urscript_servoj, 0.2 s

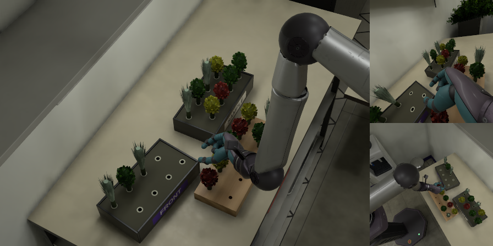R joints 9 74 19 105 35 -70 48, 604 -22 157, 79 16 -60, 20 -98 -1, 17, tips 16 24 124, 15 70 125, 6 43 74, -10 40 66, -22 39 59. Torso joints 892. Base. Camera 282 682 1257, 29 -55 -78, -91 -40 -6
servoj([0.1633, 1.2948, 0.3303, 1.8360, 0.6099, -1.2138, 0.8462])
rq_move(209)
set_thumb([0.016, 0.024, 0.124])
set_index([0.015, 0.070, 0.125])
set_middle([0.006, 0.043, 0.074])
set_ring([-0.010, 0.040, 0.066])
set_little([-0.022, 0.039, 0.059])
set_torso([0.892])
set_base([0.000, 0.000, 0.0000])

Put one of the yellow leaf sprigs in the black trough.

servoj([0.1497, 1.3400, 0.3697, 1.9313, 0.7683, -1.3974, 0.9449])
rq_move(210)
set_index([0.015, 0.069, 0.125])
set_middle([0.006, 0.043, 0.075])
set_little([-0.021, 0.039, 0.059])
